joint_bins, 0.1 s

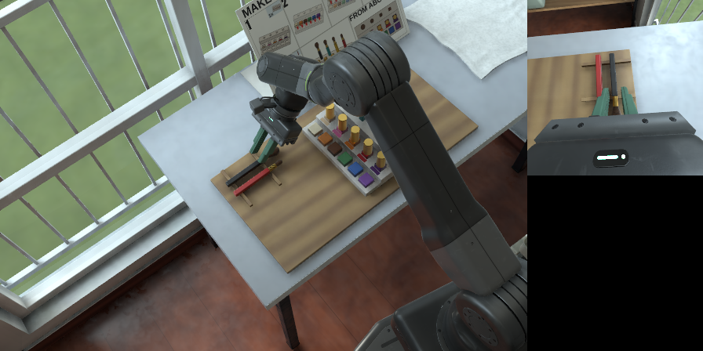R joints -11 63 62 43 63 -114, 634 200 57, -12 60 -79, 98 20 0, 22. Torso joints 419. Base. Camera -56 379 1251, 46 -12 -88, -42 -90 -10

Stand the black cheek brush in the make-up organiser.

128 128 128 128 128 128 50 128 128 128 128
